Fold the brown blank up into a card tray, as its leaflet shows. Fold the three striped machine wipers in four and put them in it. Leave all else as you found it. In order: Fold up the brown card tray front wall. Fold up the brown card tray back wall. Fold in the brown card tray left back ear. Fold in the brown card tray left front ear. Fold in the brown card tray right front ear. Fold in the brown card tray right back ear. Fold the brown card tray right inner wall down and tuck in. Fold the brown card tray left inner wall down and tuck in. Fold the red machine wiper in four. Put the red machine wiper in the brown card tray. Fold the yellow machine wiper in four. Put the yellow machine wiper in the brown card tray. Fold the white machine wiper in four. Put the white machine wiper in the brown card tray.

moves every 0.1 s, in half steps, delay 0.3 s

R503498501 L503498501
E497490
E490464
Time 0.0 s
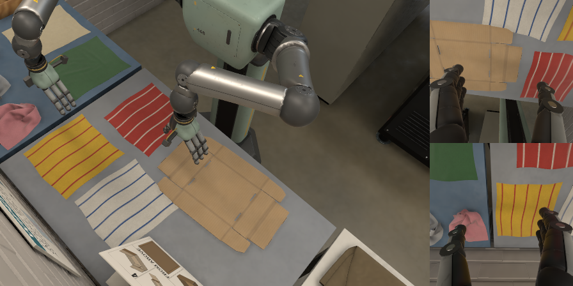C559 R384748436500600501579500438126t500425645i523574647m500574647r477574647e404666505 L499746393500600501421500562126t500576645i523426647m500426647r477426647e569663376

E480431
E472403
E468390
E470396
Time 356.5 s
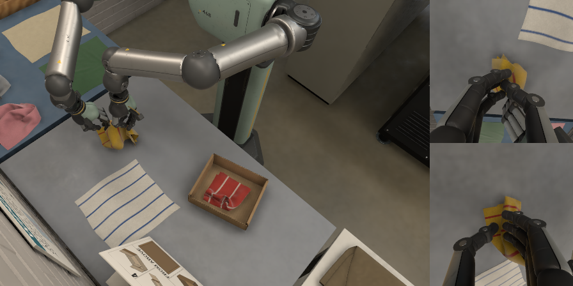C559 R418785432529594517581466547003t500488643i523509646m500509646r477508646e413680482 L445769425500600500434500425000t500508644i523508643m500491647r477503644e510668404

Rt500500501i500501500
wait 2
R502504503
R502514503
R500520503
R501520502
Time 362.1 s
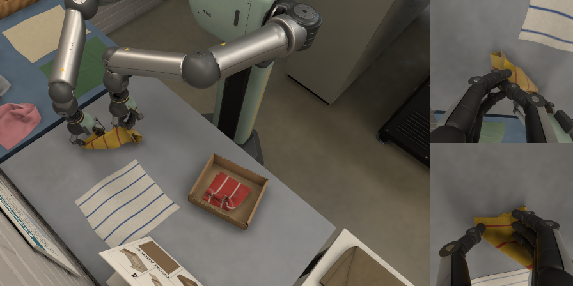C559 R408793424510599509573487567052t500459644i523529646m500528647r477528647e416684480 L445769426500600500434500425000t500508644i523508643m500491647r477504643e510668404

R508500514497488502500t500504503i500512500m500512500r500512500
R507500512497490502500t500504503i500512500m500512500r500512500
R509502511498492501500t500499502i500512500m500512500r500512500
R509502511498494501500t500494501i500512500m500512500r500512500
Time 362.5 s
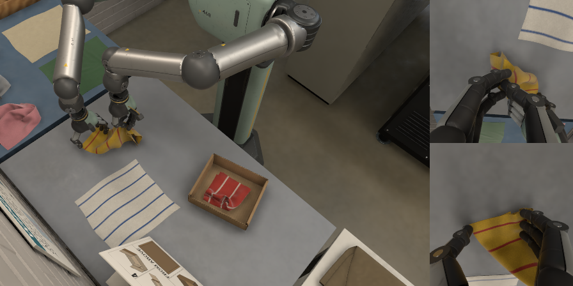C559 R409794426506600508565490575084t500439641i523541647m500541647r477541647e413683484 L445769425500600500434500425000t500508644i523508643m500491647r477504643e510668404

R510502513498496501500t500491501i500512500m500512500r500512500
R510504513498496501500t500488500i500512500m500512500r500512500 L503500500
R509504511t500487500i500510500m500511500r500511500
R509502511t500489500i500508500m500509500r500509500
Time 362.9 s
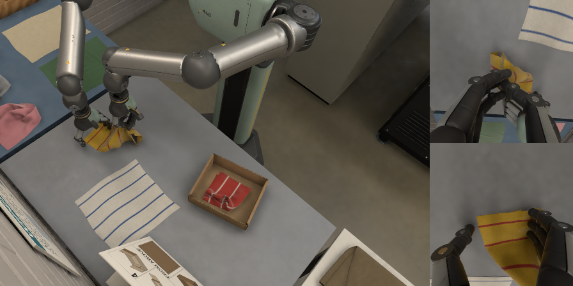C559 R410794428504600506560493579096t500441644i523555647m500555647r477555647e411682487 L445769425500600500433500425000t500508644i523508643m500491647r477504643e510668404

R509502508500500500500t500496501i500506500
R509502508t500498501m500502500
R509500508t500501501r500501500
R509500511
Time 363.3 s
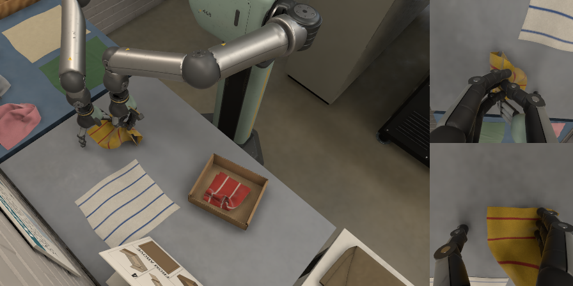C559 R412795431503600505558494581126t500428645i523571647m500572647r477571647e410682490 L445769426500600500434500425000t500508644i523508643m500491647r477503643e510668404

R510502513
R511502511500500500500
R511500511
R510500513
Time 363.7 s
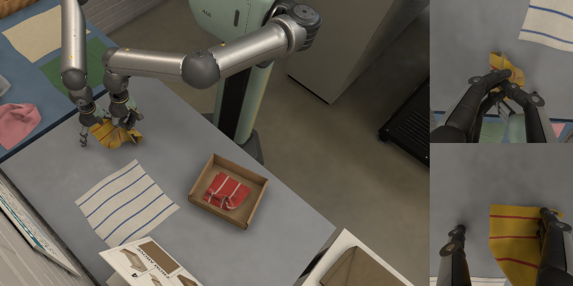C559 R413795432502600504559495581126t500424645i523574647m500574647r477574647e409682492 L445769425500600500433500425000t500508644i523508643m500491647r477503643e510668404

hold
R504502505r500500499
hold
Rr500500499
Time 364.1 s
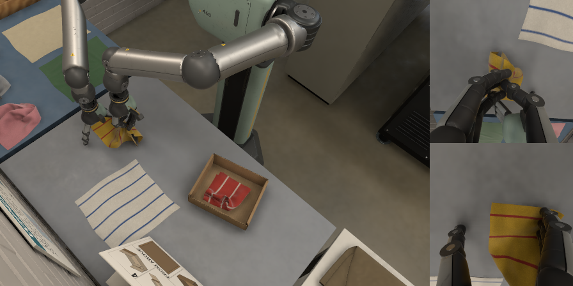C559 R414795434502600503559496581126t500424645i523574647m500574647r477574647e408682494 L445769425500600500433500425000t500508644i523508643m500491647r477503644e510668404

R503496500500500500500
R501486502
R501478504
R501470504t500499500r500500501
R502468506501502502500t500498499
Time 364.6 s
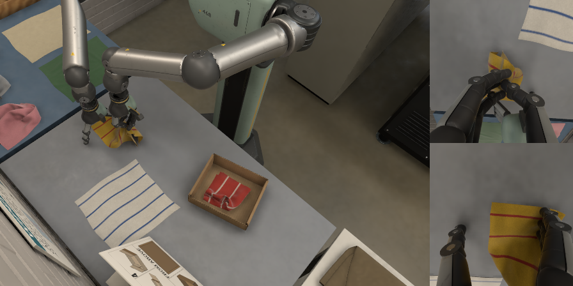C559 R415794435502600503559496581126t500425645i523574647m500574647r477574646e408682494 L445769425500600500433500425000t500508644i523508643m500491647r477503644e510668404

R502466516500506503500
R504466528497508502500
R506470533497508502500
R509474537497508502500
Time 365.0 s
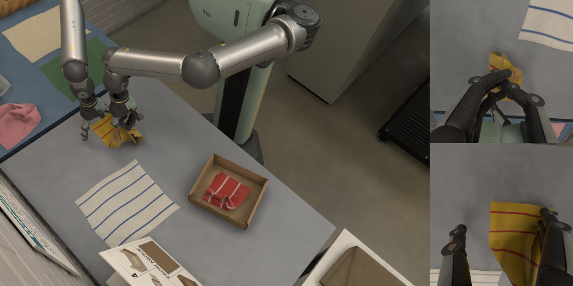C559 R414788436502600503560496580126t500425646i523574647m500574647r477574647e407679496 L445769425500600500433500425000t500508644i523508643m500491647r477503644e510668404

R512478534498508501500
R512482534500506500500
R513486533500506500500
R514488534500506500500
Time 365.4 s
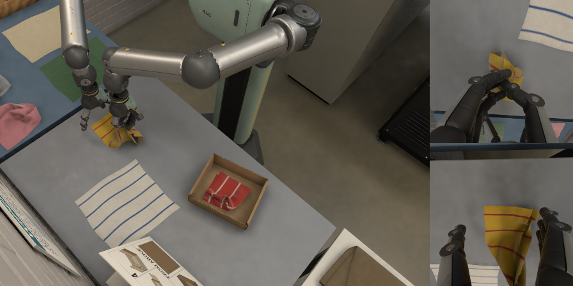C559 R415782443500600500565500576126t500425645i523574647m500574647r477574647e404676505 L445769426500600500433500425000t500508644i523508643m500491647r477503644e510668404

R515490532500506500500
R514492527
R510496515
hold
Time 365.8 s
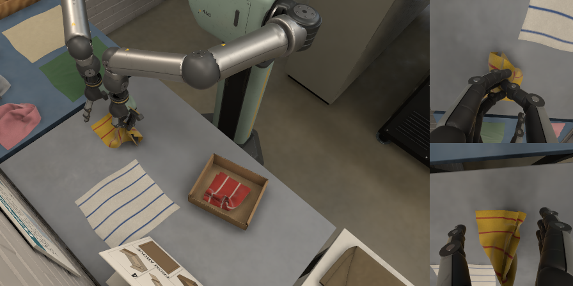C559 R417780449500600500567500574126t500424645i523574647m500574647r477574647e402674512 L445769425500600500434500425000t500508644i523508643m500491647r477503644e510668404

R503498500
hold
R503498500500502500500t500502500i500498500m500498500r500498500
R501498494t500505500i500494500m500495500r500495500
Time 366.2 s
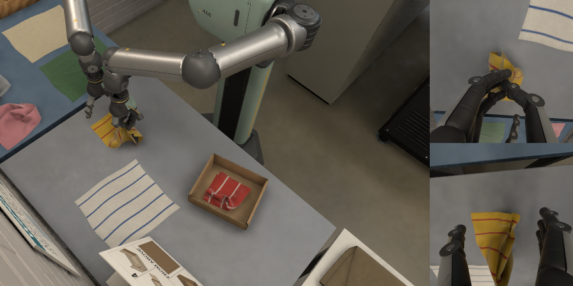C559 R419779453500600500569500573126t500424645i523574647m500574647r477574647e401674515 L445769425500600500433500425000t500508644i523508643m500491647r477503644e510668404

R500498487t500508500i500491500m500492500r500492500
R502500483500502500500t500510500i500490500m500490500r500490500
R501502482t500510499i500490499m500490499r500490499
R499502483t500508499i500490499m500490499r500490499
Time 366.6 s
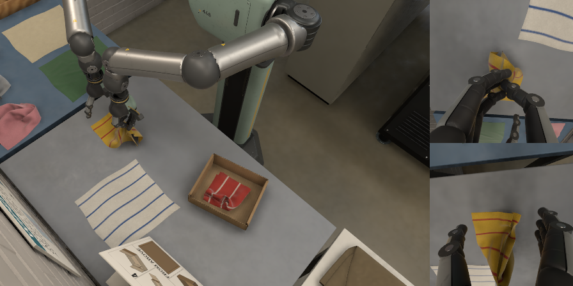C559 R419779452500600500569500572125t500428645i523570647m500570647r477570647e401674515 L445769425500600500434500425000t500508644i523508643m500491647r477503644e510668404

R499504483501502502500t500507499i500490499m500490499r500490499
R501506482t500506500i500489500m500490500r500490500e506496475
R501506482500502500500t500507500i500489500m500489500r500489500e505500473
R499506483500502500500t500508500i500488500m500489500r500488500
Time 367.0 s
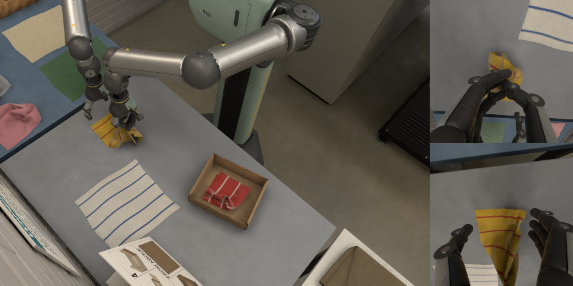C559 R418780448500600500570499571101t500439645i523557646m500557647r477557647e402675512 L445769425500600500434500425000t500508644i523508643m500491647r477503644e510668404

R499508486500504500500t500509500i500488500m500488500r500488500
R500506484t500509500i500488500m500488500r500488500
R502510486t500509500i500489500m500489500r500489500
R500514487t500510500i500495500m500495500r500495500
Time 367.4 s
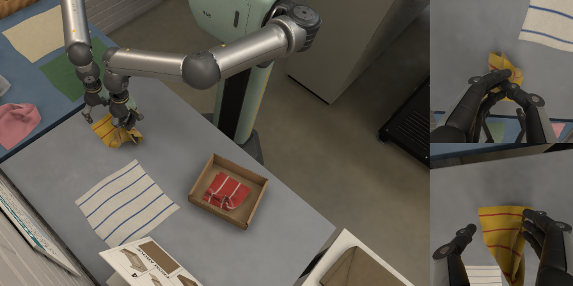C559 R417782444500600501571499570081t500446645i523544646m500545646r477544646e403675507 L445769425500600500433500425000t500508644i523508643m500491647r477503644e510668403

R499516488t500510500i500496500m500495500r500496500
R500516490498500501500t500510500
R501516492t500506500i500500501m500499500r500499500
R502516496i500497500m500497500r500497500
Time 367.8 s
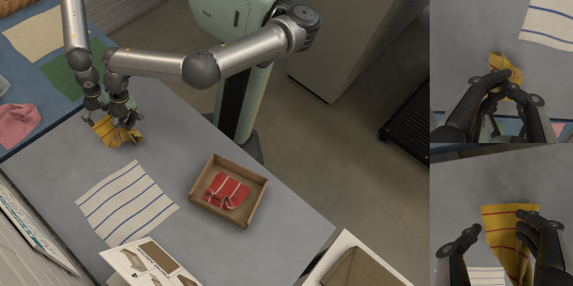C559 R417785441500600501572499569061t500456645i523533646m500534647r477534646e404677504 L445769425500600500433500425000t500508644i523508643m500491647r477503644e510668403

R502516499t500501500i500499500m500499500r500499500
R503516500t500504500
R504514502t500505500i500498500m500498500r500498500
R503512500t500511498i500495499m500495499r500495499
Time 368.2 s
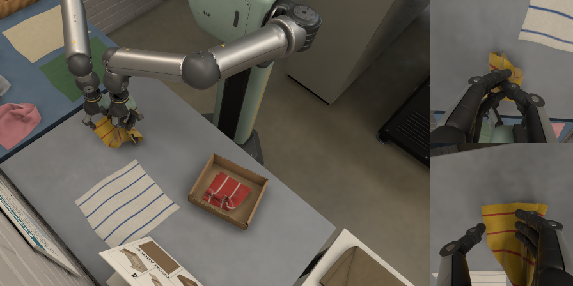C559 R416789440500600500572500569051t500462645i523532647m500531647r477532647e405679502 L445769425500600500434500425000t500508644i523508643m500491647r477503644e510668404

R503512500t500502500i500501500m500501500r500501500
Ri500502500r500502500
R503500500
hold
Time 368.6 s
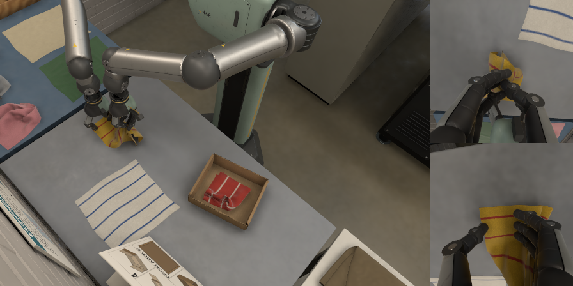C559 R417793440500600500572500569042t500469644i523529646m500528646r477529646e405681501 L445769425500600500433500425000t500508644i523508643m500491647r477503644e510668404

hold
R503500500502500499500
R504500502505500496500
R505502503506500495500
R504502502503500495500
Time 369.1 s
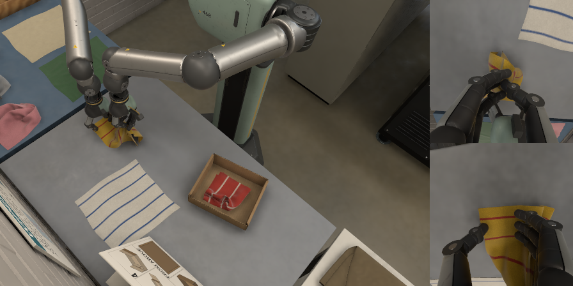C559 R417793440500600500572500569047t500467645i523531646m500531647r477531646e405682501 L445769425500600500433500425000t500508644i523508643m500491647r477503644e510668404

hold
hold
hold
R503500500
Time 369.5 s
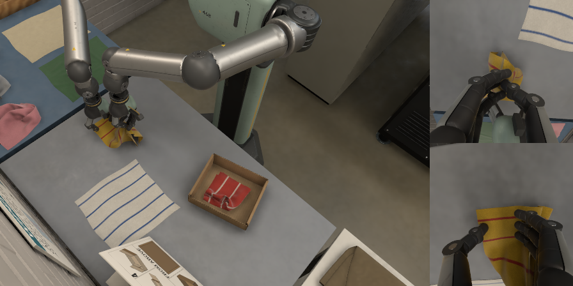C559 R417794440504600503572495569047t500467645i523531646m500531647r477531646e406682499 L445769425500600500434500425000t500508644i523508643m500491647r477503644e510668404

R503504500
R504506502
R504508502
hold
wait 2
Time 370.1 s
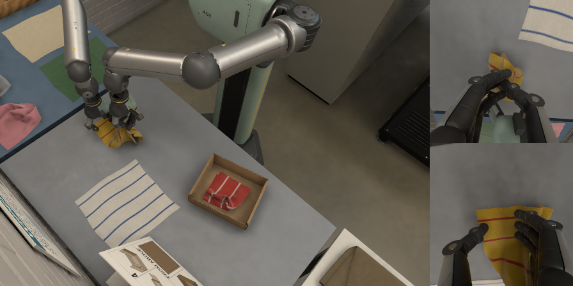C559 R417794440503600503572495569047t500467645i523531646m500531647r477531646e406683499 L445769425500600500434500425000t500508644i523508643m500491647r477503644e510668404

Rt500503500i500497500m500497500r500497500
Rt500504500i500495500m500495500r500495500
R504506502
Rt500504500i500495500m500495500r500495500
Rt500504500i500496500m500495500r500496500
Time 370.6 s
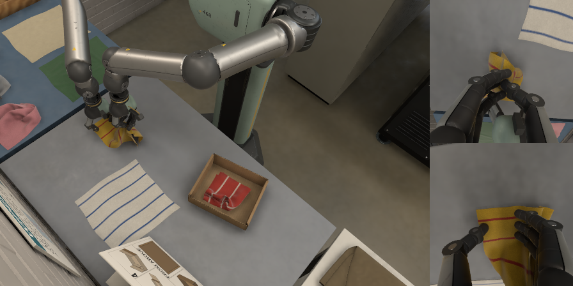C559 R417794440503600503572496569045t500468645i523531646m500531647r477531646e406683499 L445769425500600500434500425000t500508644i523508643m500491647r477503644e510668404

Rt500504500i500496500m500495500r500496500
Rt500504500i500496500m500495500r500496500
Rt500504500i500496500m500495500r500496500
Rt500504500i500496500m500495500r500496500
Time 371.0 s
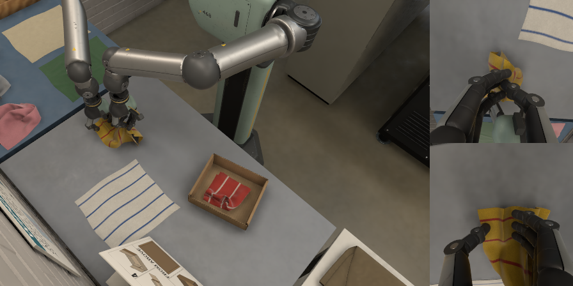C559 R417794440503600503572496569036t500471644i523526646m500525647r477525646e406683499 L445769425500600500434500425000t500508644i523508643m500491647r477503644e510668404

Ri500496500m500495500r500496500
Rt500504500m500495500r500496500
Ri500497500m500495500r500496500
Rt500503501i500497501m500495500r500496500
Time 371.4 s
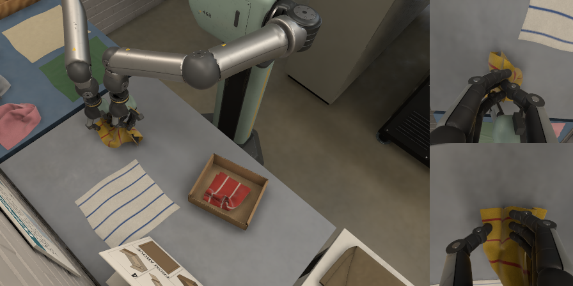C559 R417794440503600503572495569028t500475644i523522646m500520647r477521646e406683499 L445769425500600500433500425000t500508644i523508643m500491647r477503644e510668404

Rt500503501i500497501m500495500r500496500
Rt500503501i500497501m500495500r500496500
Rt500504500i500496500m500495500r500496500
Rt500505500i500496500m500495500r500496500
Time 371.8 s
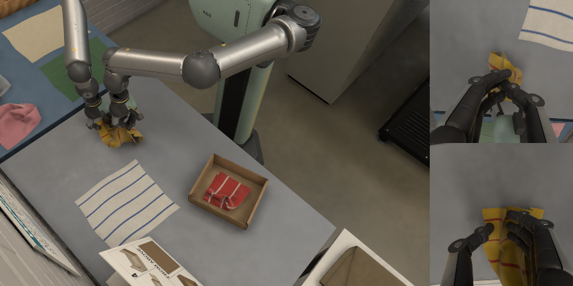C559 R417794440504600503572495569020t500478644i523518646m500516647r477516646e406683499 L445769425500600500434500425000t500508644i523508643m500491647r477503644e510668404

Rt500505500i500496500m500495500r500496500
Rt500504500i500497501m500495500r500496500
Rt500504500i500497501m500495500r500496500
Rt500504500i500497501m500495500r500496500
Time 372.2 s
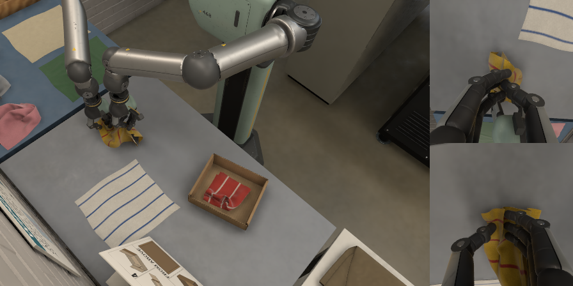C559 R417794440504600503572495569011t500483645i523513646m500511647r477512646e406683499 L445769425500600500434500425000t500508644i523508643m500491647r477503644e510668404

Rt500504500i500496500m500495500r500496500
Rt500505500i500496500m500499500r500496500
Rt500505500i500496501r500496501
Rt500506500i500496501r500496501
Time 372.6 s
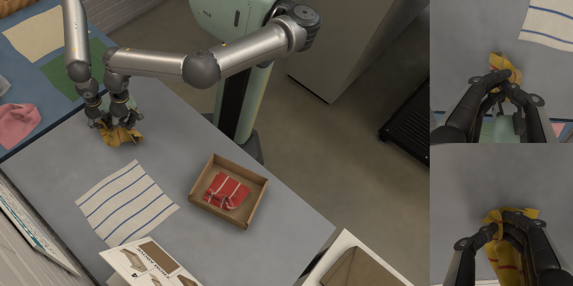C559 R417794440504600503572495569004t500486645i523509646m500507647r477507646e406683499 L445769425500600500434500425000t500508644i523508643m500491647r477503643e510668404

Rt500506500i500496501r500495500
Rt500502499i500495500
R502508503t500506498i500498499m500496499r500496499
Rt500514494i500494497m500491497r500493497
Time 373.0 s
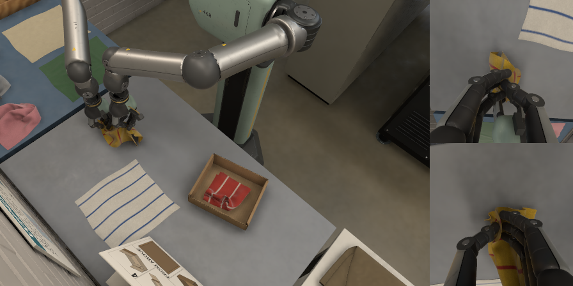C559 R417794440504600503572495569002t500489646i523505647m500508647r477503647e406683499 L445769425500600500434500425000t500508644i523508643m500491647r477503643e510668404

Rt500520490i500491496m500488495r500490495
Rt500521489i500491496m500487495r500490495
hold
hold
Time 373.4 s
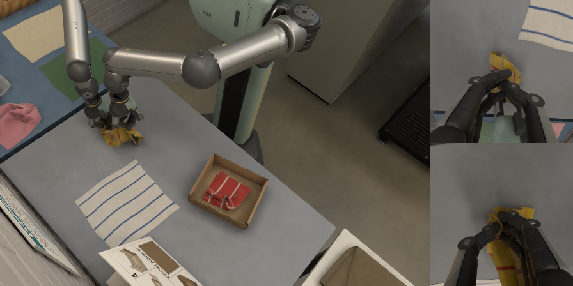C559 R417794440504600503572495569000t500490646i523502646m500508647r477500647e406683499 L445769425500600500434500425000t500508644i523508643m500491647r477503643e510668404

hold
hold
hold
hold
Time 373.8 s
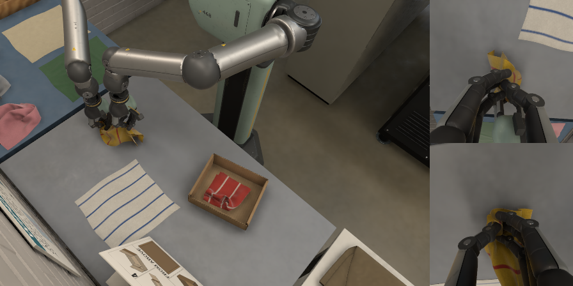C559 R417794440504600503572495569000t500491645i523499645m500508647r477495644e406683499 L445769425500600500433500425000t500508644i523508643m500491647r477503643e510668404

hold
R502496503 L502496499
R501482504500500503500 L500492497
R500470503497500505500m500486494 L500490497
R500462503497498505500 L500490497
R500460503498498504500 L500490497
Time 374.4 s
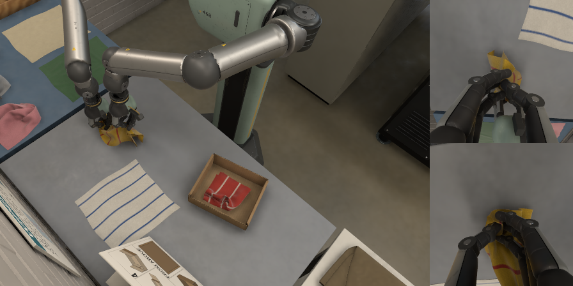C559 R417794440504600503572495569000t500492645i523497644m500509648r477494643e406682499 L445769425500600500434500425000t500508644i523508643m500491647r477503643e510668404

R498458501497498502500 L499490496
R495458504498498501500m500483493 L499490496
R495458504 L498490497
R494460502500498500500 L498488497
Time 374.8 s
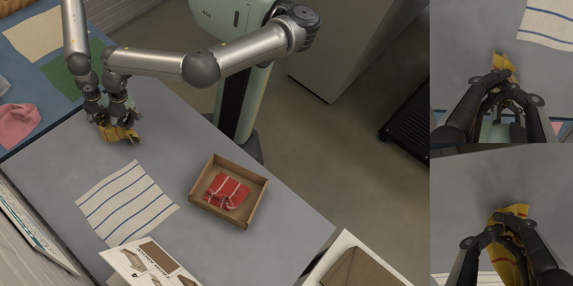C559 R416787440501600501571499570000t500495644i523494642m500511649r477492642e404679502 L444767424500600500434500425000t500508644i523508643m500491647r477503643e510667404

R494464505500496500500e497476505 L499490496
R494466505 L500490497
R495472504 L502492499
R498482501
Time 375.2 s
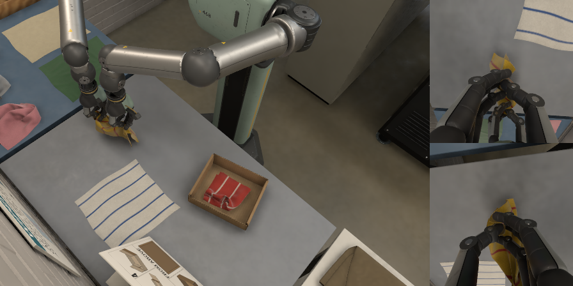C559 R415778441500600500570500571000t500495644i523494642m500511649r477491642e403674505 L443765424500600500433500425000t500508644i523508643m500491647r477503643e510666404

hold
hold
hold
hold
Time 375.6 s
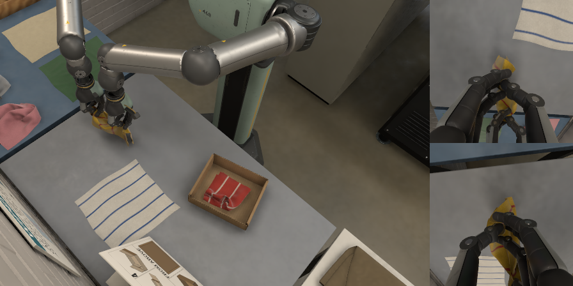C559 R413773442500600500569500572000t500495644i523494642m500511649r477491642e403670507 L443764423500600500433500425000t500508644i523508643m500491647r477504643e510665404

hold
hold
hold
hold
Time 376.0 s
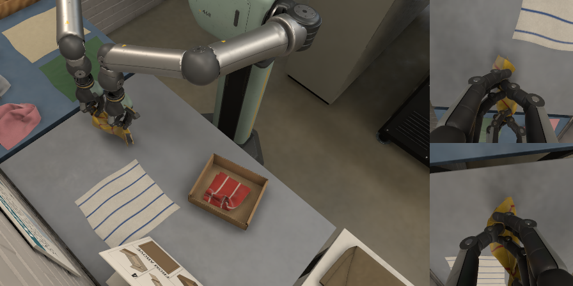C559 R413773441500600500569500572000t500495644i523494642m500511649r477491642e403670507 L443764423500600500433500425000t500508644i523508643m500491647r477504643e510665404

R498486504500498500500 L502496499499500498500
R494474505 L500494497
R491466505501498502500 L500492497
R492464506501498502500 L502490499
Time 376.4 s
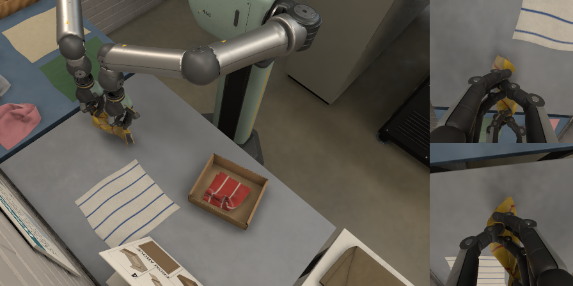C559 R413773441500600500569500572000t500495644i523494642m500511649r477491642e403670507 L443764423500600500433500425000t500508644i523508643m500491647r477504643e510665404

R494460505500498500500e501472504 L500490497
R492458506500498500500e502460506 L500490497
R492456506e502466506 L499490498
R495456507500498500500e504468505 L498490497
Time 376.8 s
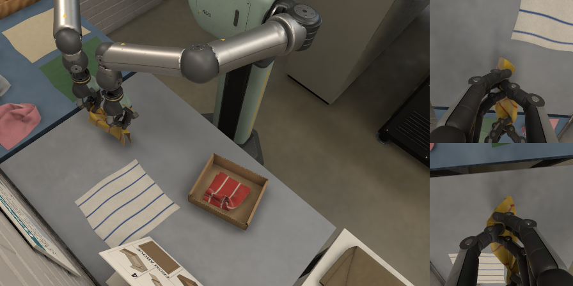C559 R411768442500600501568500573000t500495644i523494642m500511649r477491642e403667509 L442763422501600499433500425000t500508644i523508643m500491647r477504643e509664405

R497454505500496500500e505462503 L498488497
R497454505e505468503 L499490496
R498452504e505470506 L499490496
R502454506e507468505 L500490497
